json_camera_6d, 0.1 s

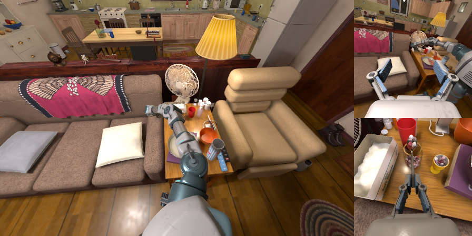R -59 -19 1084, 77 20 61, 30 73 -62, 8. L -477 343 211, 25 -70 67, 96 8 -28, 96. Base. Head -72 50. Camera 915, 0 -64 -77
{"right": {"position": [-0.059, -0.019, 1.084], "rotation": [0.569, -0.656, -0.496, 0.301, 0.728, -0.616], "gripper": 0.008}, "left": {"position": [-0.477, 0.343, 0.211], "rotation": [-0.140, -0.713, -0.687, 0.958, 0.078, -0.276], "gripper": 0.096}, "base": [0.000, 0.000, 0.000], "head": [-1.259, 0.874]}

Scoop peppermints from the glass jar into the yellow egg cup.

{"right": {"position": [-0.059, -0.014, 1.079], "rotation": [0.569, -0.656, -0.496, 0.301, 0.728, -0.617], "gripper": 0.000}, "left": {"position": [-0.477, 0.344, 0.211], "rotation": [-0.140, -0.712, -0.688, 0.958, 0.078, -0.276], "gripper": 0.096}, "base": [0.000, 0.000, 0.000], "head": [-1.257, 0.874]}
